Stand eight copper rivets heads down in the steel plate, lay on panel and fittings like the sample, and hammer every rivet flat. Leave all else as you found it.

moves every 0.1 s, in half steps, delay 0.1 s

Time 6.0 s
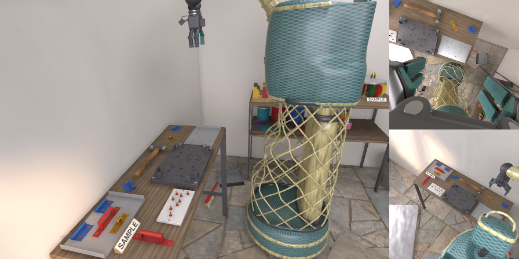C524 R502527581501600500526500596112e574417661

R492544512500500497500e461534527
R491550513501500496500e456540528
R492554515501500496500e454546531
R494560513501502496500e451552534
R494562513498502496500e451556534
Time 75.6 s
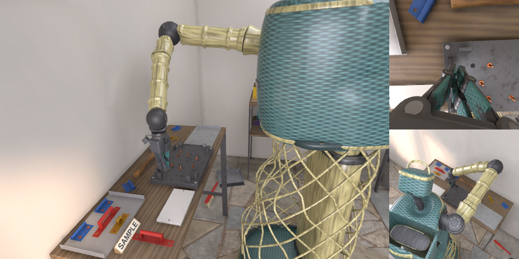C524 R454642474500600499560501580004e469509564

R494516564500522500500
R494524546500518500500
R498528530501512499500
R498520514
R499508504
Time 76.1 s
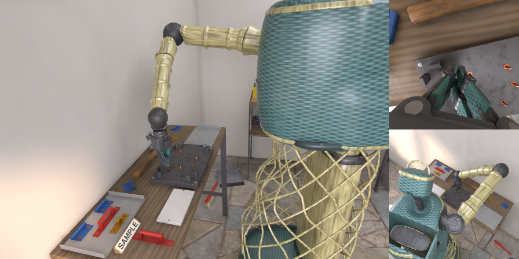C524 R453648488501600500572500569004e473510576

hold
hold
hold
R501508501
R501516501
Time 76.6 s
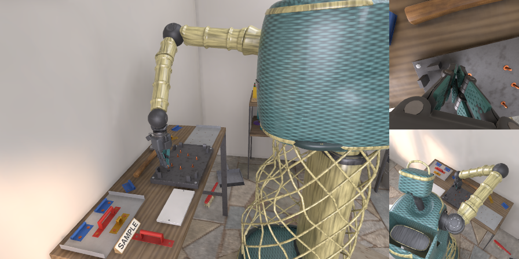C524 R453648488501600500572500569004e473511576

R501518499
R501516499
R500512500
R500510500
hold
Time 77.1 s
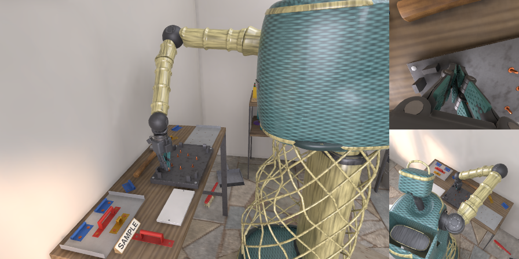C524 R453652489501600500572500569004e472513575

R500506500500500503500
hold
hold
R500498500
R500490500
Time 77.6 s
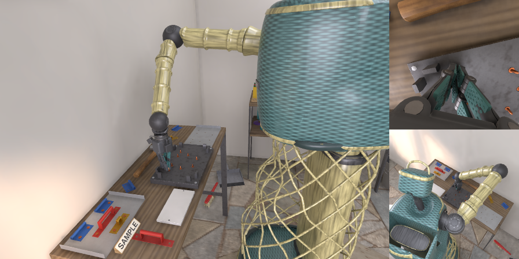C524 R453652489500600499572500569004e472513575

R500482497
R500480497
R501488499
R500496500
hold
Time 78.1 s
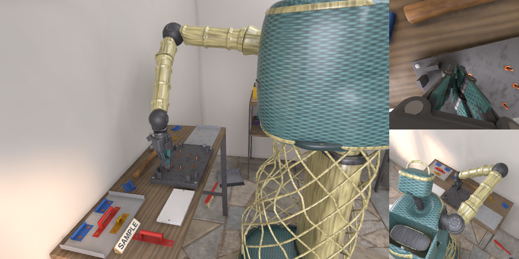C524 R453649488500600500572500569004e472510575

hold
R500504500
R500510500
R500514500
R500514500
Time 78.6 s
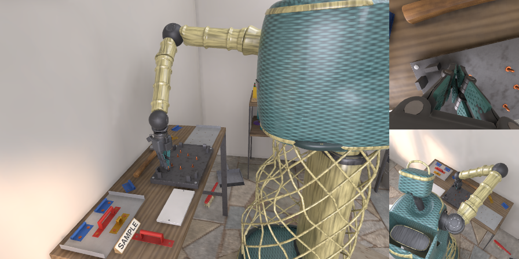C524 R453651489500600500572500569004e472511575

R501512499
R501510499
hold
hold
hold
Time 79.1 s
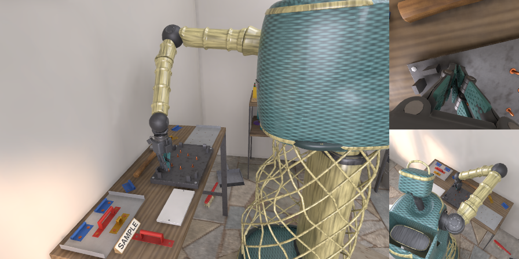C524 R453653488499600500572501569004e472513574

hold
R500500500501500499510
R500500500501500499509
R500500500500500500500
hold
R503486503
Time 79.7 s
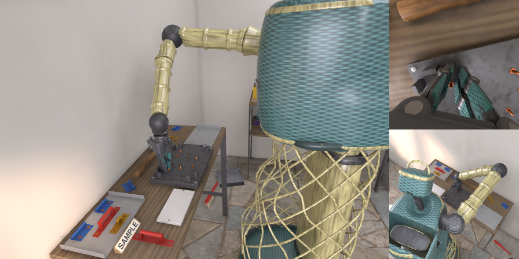C524 R453653488500600500572500569015e472513574

R505462507
R513450528500496500500e521462534
R526454555500494500500e534462562
R537468578500492500500e543468575
R542484591500490500500e547476579
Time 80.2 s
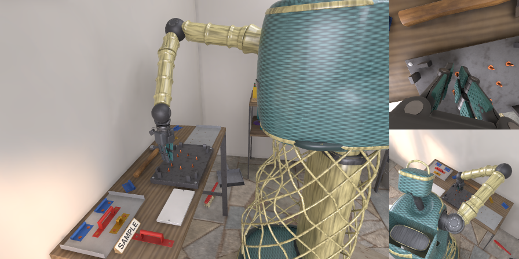C524 R457643497499600500570501571015e476506581

R545496594500490497500e550484582
R545498594501490499500e553486579
R545500594501490499500e556488576
R544500592501490499500e560488577
R544500592501488499500
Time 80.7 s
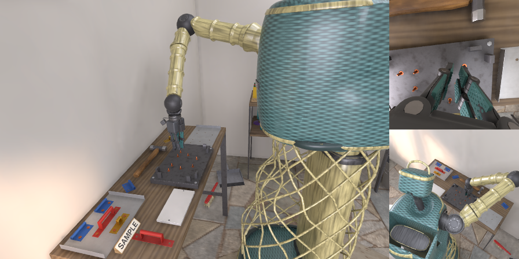C524 R468642522500600499563501578015e490501603

R545500594500488500500
R545500594500490500500e574492571
R545500594501490499500e580492573
R544498592501490499500e582494567
R544500592503490500500e588496567
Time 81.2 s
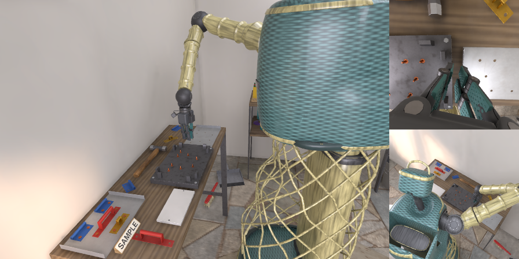C524 R480642548500600499555501584015e510498623

R544500592503490500500
R545500594501490499500
R544498595501490499500
R544498595503490500500e608502553
R541498592503490500500e612508548
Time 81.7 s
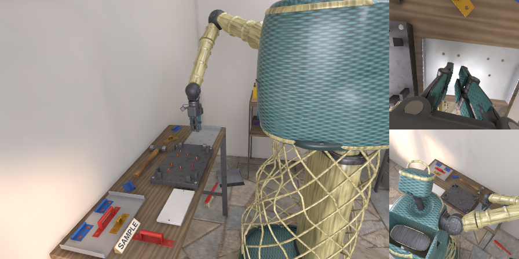C524 R492642573500600499547501589015e536497640

R541500590501490499500e601502536
R541500587501490499500e564468512
R541498590503490500500e541440496
R540498591503490500500e534442492
R538500587503492500500e532454494
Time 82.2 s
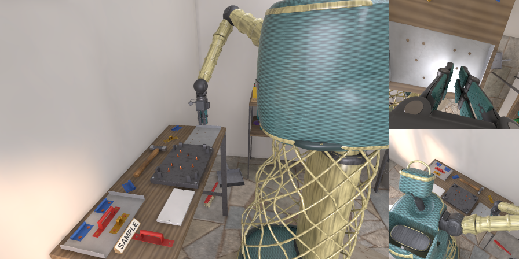C524 R503643597500600499538501593015e559493648

R535508579503492500500e519468493
R528522562503494497500e507490498
R520532547503496497500
R513536530501498499500
R508528515501498501500
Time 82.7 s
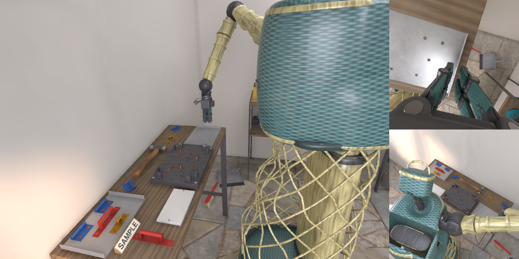C524 R511648614500600500532500595015e565488648

R503514505
R500502500
hold
hold
hold
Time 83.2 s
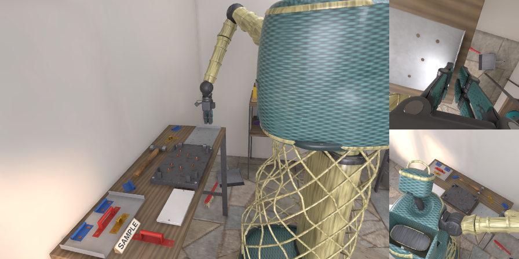C524 R512651616500600500532500595015e565491649

hold
R500498497
hold
hold
hold
R497516497e502526513
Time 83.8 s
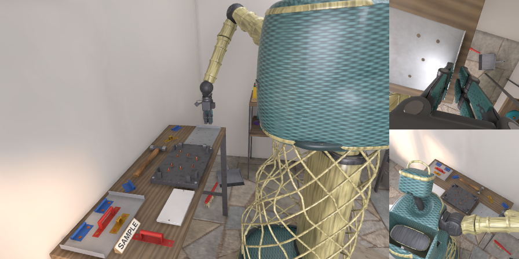C524 R512651615500600500532500595015e565491649

R494534495500498500500e507548519
R497540497e507552517
R501534499e509542511
R500514497500500500500e506522505
hold
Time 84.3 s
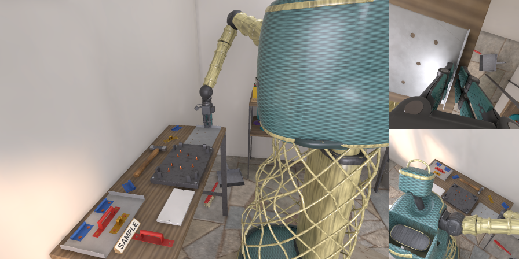C524 R511659615500600500531500595015e566500652

hold
hold
hold
hold
R500500500500500500485
